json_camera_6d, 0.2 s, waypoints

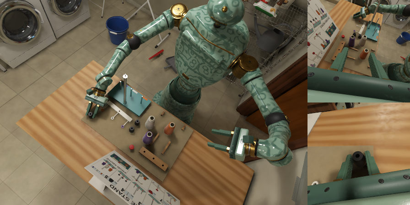R -352 68 1003, -38 92 11, -92 -39 4, 30. L 237 142 715, -81 -11 57, 43 -77 47, 50. Base. Camera 994, 15 -46 -88
{"right": {"position": [-0.352, 0.068, 1.003], "rotation": [-0.077, 0.087, -0.993, -0.921, -0.387, 0.037], "gripper": 0.030}, "left": {"position": [0.237, 0.142, 0.715], "rotation": [-0.387, -0.634, -0.670, 0.434, -0.766, 0.474], "gripper": 0.050}, "base": [0.000, 0.000, 0.000]}

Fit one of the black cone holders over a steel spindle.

{"right": {"position": [-0.342, 0.051, 0.985], "rotation": [-0.049, 0.098, -0.994, -0.939, -0.344, 0.012], "gripper": 0.022}, "left": {"position": [0.237, 0.141, 0.715], "rotation": [-0.387, -0.634, -0.669, 0.434, -0.766, 0.474], "gripper": 0.050}, "base": [0.000, 0.000, 0.000]}
